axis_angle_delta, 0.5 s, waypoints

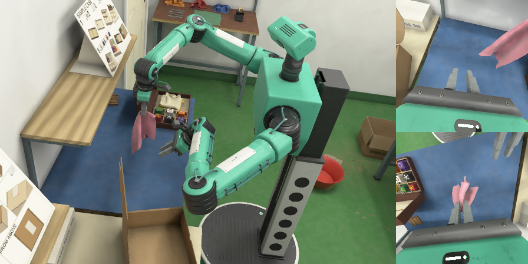R 613 35 1070, 0 -5 -100, -2 100 -5, 8. L 509 161 973, 73 0 -69, 1 -100 1, 22. Base. Camera 417 1350 2007, -3 -79 -61, -99 -6 13

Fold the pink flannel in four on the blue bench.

right position: 2.6 3.9 1.6; rotation: 0.54 -0.84 0.09 0.3; gripper: 0.6
left position: 1.5 -4.2 1.3; rotation: 0.00 -1.00 0.00 12.5
base: 0.0 0.0 0.0
